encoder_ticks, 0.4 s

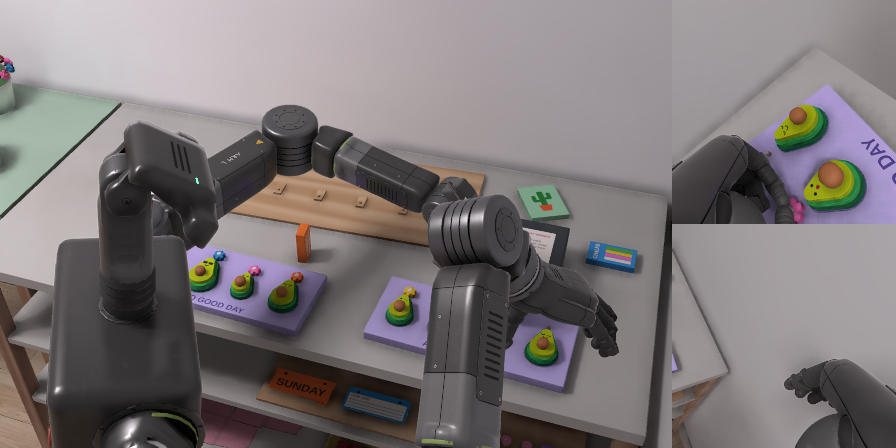R joints 122 40 -68 97 -100 103 -126, 519 -177 328, 0 0 -100, 100 0 0, 96, tips 15 -12 123, 21 106 124, 4 106 125, -13 107 122, -28 104 102. L joints 101 41 -96 88 80 -49 18, 619 145 29, -1 0 -100, -84 55 0, 0, tips 17 -39 106, 19 -52 108, 7 -44 74, -10 -40 66, -21 -39 60. Torso joints 180. Base. Camera 173 -760 1034, 14 76 -63, 98 -21 -3
3435,2501,1269,3150,910,3221,611,96,15,-12,123,21,106,124,4,106,125,-13,107,122,-28,104,102,3197,2511,950,3047,2964,1492,2257,0,17,-39,106,19,-52,108,7,-44,74,-10,-40,66,-21,-39,60,180,0,0,2048

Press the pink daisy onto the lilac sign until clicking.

3434,2500,1268,3147,909,3220,610,96,15,-12,123,21,106,124,4,106,125,-13,107,122,-28,104,102,3178,2508,947,3041,2950,1508,2259,0,19,-49,101,21,-43,102,7,-44,71,-10,-40,64,-21,-39,58,180,0,0,2048
